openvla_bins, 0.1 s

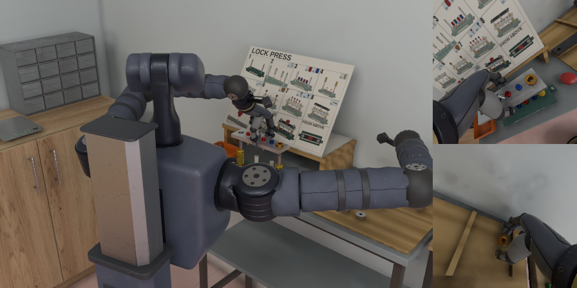R 603 147 1420, 1 91 42, 86 -22 46, 44, tips 15 17 124, 24 77 125, 6 76 125, -10 40 66, -21 39 59. L 143 -13 1502, 1 91 41, -70 31 -65, 49, tips 15 -14 124, 25 -78 125, 6 -78 125, -10 -42 56, -22 -42 51. Base. Camera 1561, -1 -91 -42

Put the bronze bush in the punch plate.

128 128 128 128 128 128 117 128 128 128 128 128 128 128 128 128 128 128 128 128 128 128 128 130 128 128 128 128 93 128 128 128 128 128 128 128 128 128 128 128 128 128 128 128 128 128 128
